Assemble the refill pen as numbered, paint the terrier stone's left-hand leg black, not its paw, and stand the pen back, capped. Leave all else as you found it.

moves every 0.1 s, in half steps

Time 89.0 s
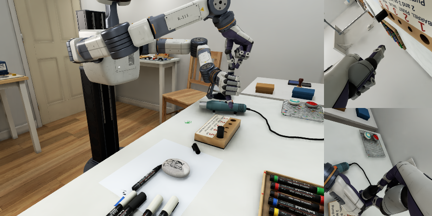C520 R565527434500600499598501518000t513536623i516559625m507544570r491540562l479540556e466505419 L579550427583507445556494583000t566406580i522459560m505458563r488463556l472460560e553519552

R500500503499588499500 Lm500497495
R500500503496590499500i500501500
R501500504497590500500e517462528
R501500507496588499500t504499501
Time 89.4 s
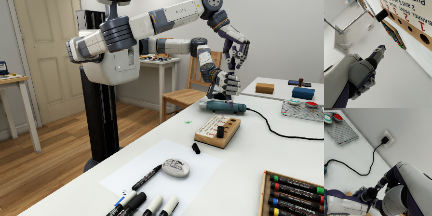C520 R565527434499600497593500462004t512534623i516561625m507544570r491540562l479540556e466500420 L579550427583507445556495583000t566406580i522459560m505458562r488463556l472460560e553519553

R503500506496588499500t505499501
R503500506496590499500t506499501
R503500506497588500500t507499500
R501500507497584500500t508499500
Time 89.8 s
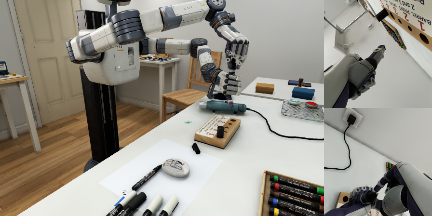C520 R565527434498600496558498419004t511533624i516561625m507544570r491540562l479540556e473496430 L579551428583508444556496583000t566406580i522459560m505458562r488464556l472460560e553520553

R501500507497558500500t509499500
Rt510499501
hold
Rt511499501
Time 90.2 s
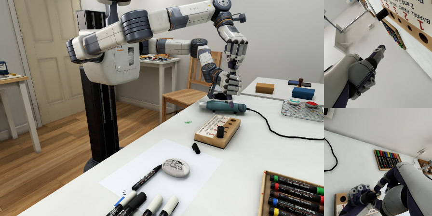C520 R565527434497600496536497407004t512533623i516561625m507544570r491540562l479540556e478495437 L580551428583509444556497583000t566406580i522459560m505458562r488464556l472461560e553520553

Rt511499501
Rt512485501i499512500m500500502r500500501l500500501
Rt513479500i500515500r500500502l500500502
R506500506t513479499i500512500
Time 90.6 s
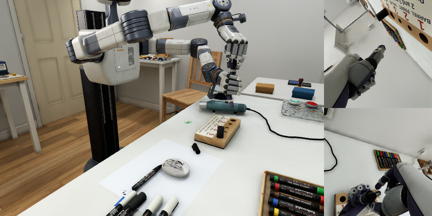C520 R565527434497600496536497407021t516522625i515571625m507544572r491540563l479540557e478495437 L580551428582509444556497582000t566406580i522459560m505458562r488464556l472460560e553520553

Rt510486499m499500502r499500502l500500502
Rt496499500m499499502
Rt491505501 Lm500498496r500498497
Rt491507501r500500501l500499501
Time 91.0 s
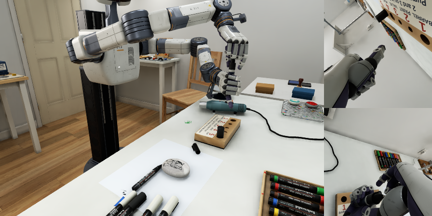C520 R565527434497600496536497407033t522511624i515576625m506544574r490540565l479540559e479495438 L579550427583508445556495583000t566406580i522459559m505458562r488463556l472460560e553519552

Rt495505500 L500500500500500500500
hold
hold
R500482500
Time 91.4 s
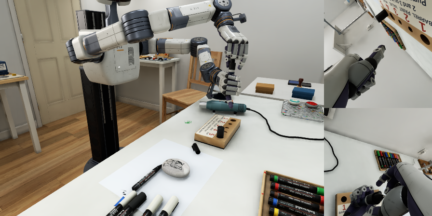C520 R565527434497600496536497407027t515517624i515576625m506543574r490540566l478539560e479495438 L579550427583508445556495583000t566406580i522459559m505458562r488464556l472460560e553519552

R500452500e500470517
R493426493e498458518
R482420481e486456506
R461440460
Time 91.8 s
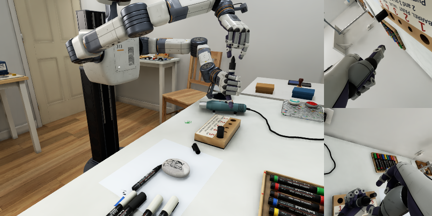C520 R564516433497600496536497407027t515518624i515576625m506543574r490540566l478539560e478489440 L579550427583508445556495583000t566406580i522459559m505458562r488464556l472460560e553519552

R440468433
R423494416501500499500 L494494500490496518500
R416508409504498496500 L487482504473490549500
R414524416509494489500e398524390 L483472511456484577500
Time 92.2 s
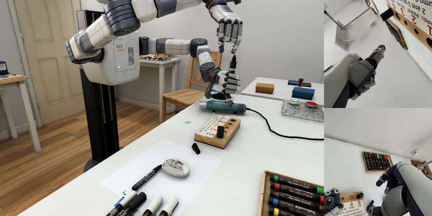C520 R554512422498600496536497407027t515518624i515576625m506543574r490540566l478539560e466489425 L578550427583511446555501584000t566406580i522459559m505458562r488464556l472460560e553521553

R416544423516486482500e376542386 L483466517448482590500
R418568434523480472500 L483466517447480592500i500499500m500499499r500499500l500499500
R425588447530474462500 L482466515448482590500i500499499e494560517
R430602457536470456500 L483468514448480593500e491558514
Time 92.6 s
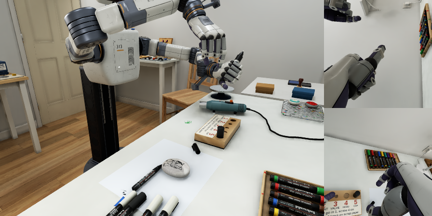C520 R538523407514599510547502412027t515518624i515576625m506543574r490540566l478539560e441500404 L574544430572543446524558578000t566406580i522459561m505458563r488464557l472460561e553533558

R435606466539468454500 L484468515447480592500i500499499e487562510
R437608470539466454500 L484472518446482590500i501498496m500497494r499497495l500500497e483568506
R438610468537466452500 L486476520443486590500r499497494e477576505
R439608470537468452500 L486482520440490584500e472582508
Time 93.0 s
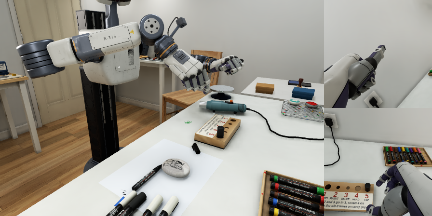C520 R526543403537585538566505425027t515518624i515576625m506543574r490540566l478539560e411519396 L570540433547558434473581552000t566406580i523459560m505458562r488464556l472461560e550545560

R445600470536470456500 L484486518440494576500r500497496
R452588471531474461500 L486490520437498570500m500497495r500497496
R472556477519486473500 L487492518436498572500l500499497
R489526489 L484496518430498574500e425608487
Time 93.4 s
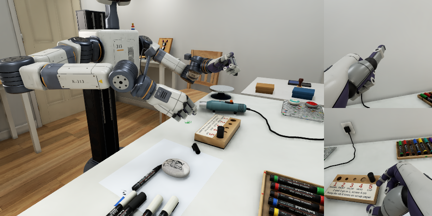C520 R518558398547565559578501437027t515518624i515576625m506543574r490540566l478539560e394529398 L566537436523545414434572520000t566406580i523459559m505459562r488464555l472461560e542563560

L481494518427498577500
L480496520427498577500r500497496
L480496517429498579500e396588460
L480496514433498572500m500497495e408566464
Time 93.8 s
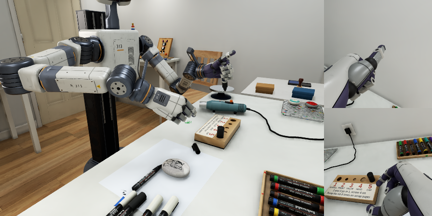C520 R518559398548564559578500437027t515518624i515576625m506543574r490540566l478539560e394529398 L562535439510509401406533494000t566406580i523459559m505459562r488464554l472461560e524582555

L489496508454498548500e444536477
L494498503
R500500500
Lm500497496
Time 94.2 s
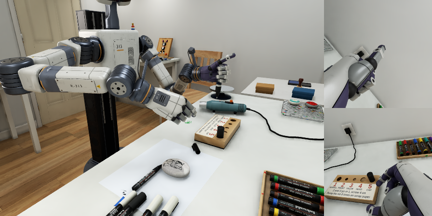C520 R518559398548564559578500437027t515518624i515576625m506543574r490540566l478539560e394529398 L561533440511491401401510488000t566406580i523459559m505459562r488464554l472461560e517586552

hold
hold
B500499500
B500494500
B500484500
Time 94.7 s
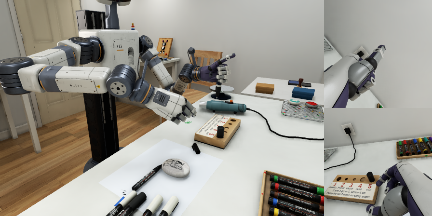C520 R518559398548565559578500437027t515518624i515576625m506543574r490540566l478539560e393529397 L561533440511491401401511488000t566406580i523459559m505459562r488464554l472461560e517586551

B500472500
B500461500
B500452500
B500445500
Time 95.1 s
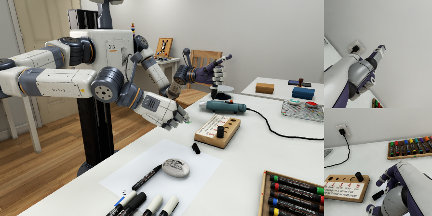C520 R510559386548564559578500437027t515518624i515576625m506543574r490540566l478539560e385529385 L552533428510491401401511489000t566406580i523459559m505459562r488464554l472461560e509586540

B500438500
B500432500
B499429500
L499500499 B499427499
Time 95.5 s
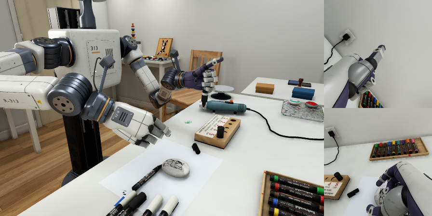C520 R495559363548564559578500437027t515518624i515576625m506543574r490540566l478539560e370529363 L538534405511491401401511489000t566406580i523459559m505459562r488464554l472461560e494586517

B500428499
B501430500
B500435500
B499441500
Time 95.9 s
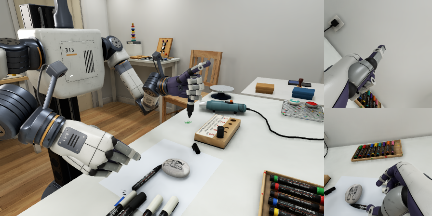C520 R479559339548564559578500437027t515518624i515576625m506543574r490540566l478539560e354529339 L522534381511492401401511489000t566406580i523459559m505459562r488464554l472461560e478586493

B500449500
B500457500
B500467500
B500477500
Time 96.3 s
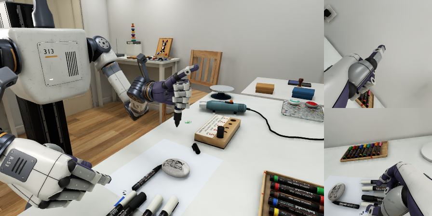C520 R468559324548564559578500437027t515518624i515576625m506543574r490540566l478539560e344529324 L511534366511492401401511489000t566406580i523459559m505459562r488464554l472461560e468586478

B500489500
hold
hold
hold
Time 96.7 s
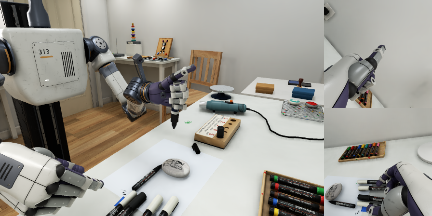C520 R467559322548564559578500437027t515518624i515576625m506543574r490540566l478539560e342529322 L510533364511491401401511489000t566406580i523459559m505459562r488464554l472461560e466586476

hold
hold
hold
hold
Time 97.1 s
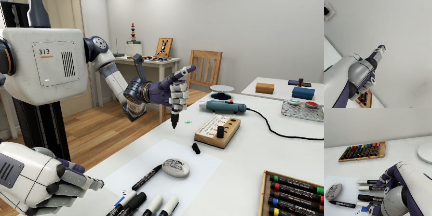C520 R467559322548564559578500437027t515518624i515576625m506543574r490540566l478539560e343529322 L510533364510491401401511489000t566406580i523459559m505459562r488464554l472461560e466586476

L501530507
L501560513
L503586517e459534535
L503582517e460530534
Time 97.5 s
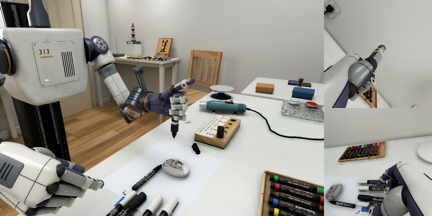C520 R467559322548564559578500437027t515518624i515576625m506543574r490540566l478539560e342529322 L510544366510491401401511489000t566406580i523459559m505459562r488464554l472461560e462590479

L501566513
L500546508
L500530503
L500528500
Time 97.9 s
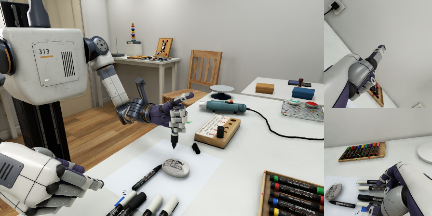C520 R467559322548564559578500437027t515518624i515576625m506543574r490540566l478539560e342529322 L510553367510491401401511489000t566406580i523459559m505459562r488464554l472461560e456594483

L500526500
L500524500
hold
Li500499500m500499499r500499500l500499500
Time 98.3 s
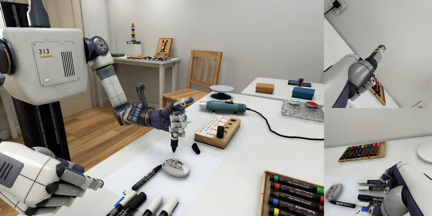C520 R467559322548564559578500437027t515518624i515576625m506543574r490540566l478539560e342529322 L510556367510491401401511489000t566406580i523459559m505459562r489464554l472461560e453595483

L501498499500500503500i500499499
L501490499
L500490500i500499499r500498499
L500496500i500497496m500497494r499497495l500500496
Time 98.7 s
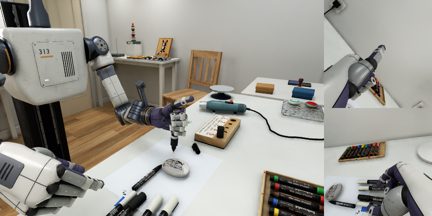C520 R467559322548564559578500437027t515518624i515576625m506543574r490540566l478539560e342529322 L510555367510492401401510489000t566406580i523459560m505459563r489464556l472461561e455594483

L500506500
L500514500i500498497l500499497e494504503
L500514500
L500508500i500499499m500499499r500499500l500499500
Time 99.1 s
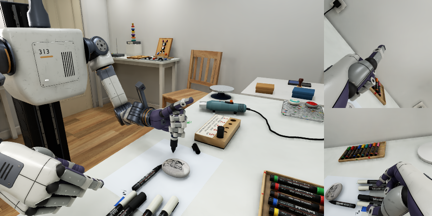C520 R467559322548564559578500437027t515518624i515576625m506543574r490540566l478539560e342529322 L510556367510492401401510489000t566406580i523459559m505459562r488464554l472461560e454595483

L503498500
L503490500m500499498
Lm500499498r500498499
L500496500i500497496m500497494r500496495l499499496
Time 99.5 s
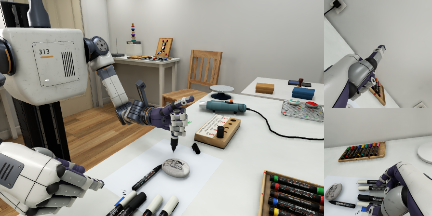C520 R467559322548564559578500437027t515518624i515576625m506543574r490540566l478539560e342529322 L510555367510492401401510489000t566406580i523459560m505459563r488465556l472461561e455594483

L499506501i500498497r500497495
L499514501499500499500m500497495l500499497
L500514500
Li500499500m500499499r500499500l500499500
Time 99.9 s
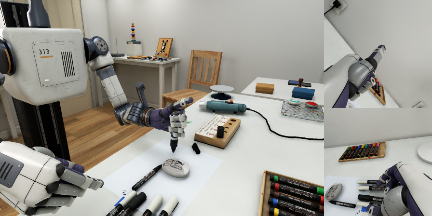C520 R467559322548564559578500437027t515518624i515576625m506543574r490540566l478539560e342529322 L510556368510491401401511489000t566406580i522459559m505459562r488465554l472461559e454595483

L501498499i500499499
L503490500
Li500499499r500498499
Li500497496m500497494r499497495l500499496
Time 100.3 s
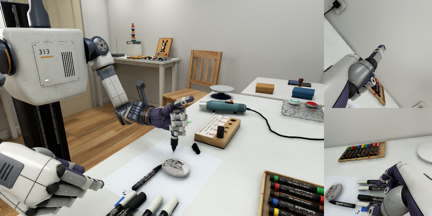C520 R467559322548564559578500437027t515518624i515576625m506543574r490540566l478539560e342529322 L510555367510492401401510489000t566406580i522459560m505459563r489465555l472461561e455594483

L500506500i500498496
L500514500m500497495l500499497
L499514499
Li500499500m500499499r500499500l500499500
